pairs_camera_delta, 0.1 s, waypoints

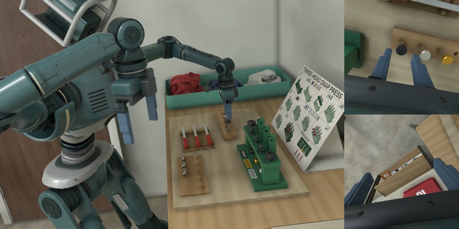R -69 26 800, 12 91 39, 38 -40 83, 110. L 237 -2 1505, 12 91 39, -3 -39 92, 36. Base. Camera 735, -12 -91 -39

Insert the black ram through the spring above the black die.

R: position x=+0 y=+0 z=+0 | L: position x=+1 y=+9 z=+4 rotation rx=-0.1 ry=+0.1 rz=+0.0 | base forward=+0 left=+1 turn_left=+0.0
